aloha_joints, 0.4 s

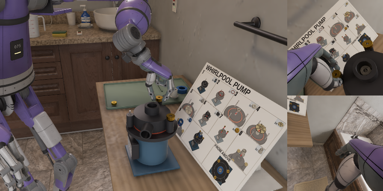R joints 16 27 25 130 36 -94 1, 391 -345 221, 0 0 -100, 100 0 0, 96, tips 15 -12 123, 21 106 124, 4 106 125, -13 107 122. L joints 114 33 -116 105 48 -76 112, 534 130 205, 0 0 -100, -90 -44 0, 18, tips 16 -29 124, 23 -62 124, 6 -62 125, -10 -40 59. Torso joints 469. Base. Camera 828 -572 596, -40 80 -45, 89 45 1
[1.996, 0.572, -2.023, 1.838, 0.841, -1.328, 1.949, 0.19, 0.016, -0.029, 0.124, 0.023, -0.062, 0.124, 0.006, -0.062, 0.125, -0.010, -0.040, 0.059, 0.285, 0.476, 0.430, 2.274, 0.632, -1.644, 0.015, 1.00, 0.015, -0.012, 0.123, 0.021, 0.106, 0.124, 0.004, 0.106, 0.125, -0.013, 0.107, 0.122, 0.469, 0.000, 0.000, 0.000]

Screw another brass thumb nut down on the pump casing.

[2.101, 0.753, -2.177, 1.847, 0.876, -0.644, 1.137, 0.03, 0.015, -0.047, 0.119, 0.022, -0.056, 0.123, 0.006, -0.056, 0.123, -0.010, -0.041, 0.057, 0.285, 0.476, 0.428, 2.272, 0.631, -1.643, 0.014, 1.00, 0.015, -0.012, 0.123, 0.021, 0.106, 0.124, 0.004, 0.106, 0.125, -0.013, 0.107, 0.122, 0.470, 0.000, 0.000, 0.000]
